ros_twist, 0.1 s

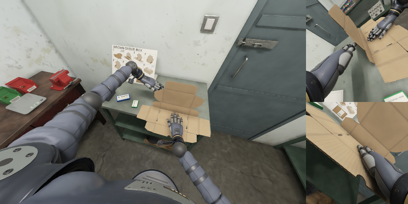R 473 -30 785, 41 7 -91, 90 14 42, 31, tips 54 104 75, 27 145 94, 4 155 99, -18 146 95, -40 123 85. L 634 176 944, 2 -6 -100, -12 99 -6, 28, tips 54 -105 73, 27 -144 97, 4 -153 102, -18 -145 97, -39 -121 88. Base. Head 15 50. Camera 123 20 1474, 62 17 -77, 26 -97 0

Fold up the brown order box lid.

right_twist: {linear: {x: 0.000, y: 0.000, z: 0.000}, angular: {x: 0.00, y: 0.00, z: 0.00}}
right_gripper: {position: 0.016}
right_thumb: {thumb_x: 0.000, thumb_y: 0.000, thumb_z: 0.000}
right_index: {index_x: 0.000, index_y: 0.000, index_z: 0.000}
right_middle: {middle_x: 0.000, middle_y: 0.000, middle_z: 0.000}
right_ring: {ring_x: 0.000, ring_y: 0.000, ring_z: 0.000}
right_little: {little_x: 0.000, little_y: 0.000, little_z: 0.000}
left_twist: {linear: {x: -0.126, y: 0.015, z: 0.060}, angular: {x: 0.18, y: 0.02, z: -0.37}}
left_gripper: {position: 0.029}
left_thumb: {thumb_x: 0.010, thumb_y: 0.005, thumb_z: 0.007}
left_index: {index_x: 0.000, index_y: 0.000, index_z: 0.000}
left_middle: {middle_x: 0.000, middle_y: 0.000, middle_z: 0.000}
left_ring: {ring_x: 0.000, ring_y: 0.000, ring_z: 0.000}
left_little: {little_x: 0.005, little_y: 0.011, little_z: 0.009}
cmd_vel: {linear: {x: 0.000, y: 0.000}, angular: {z: 0.00}}
head: {pan: 0.00, tilt: 0.00}
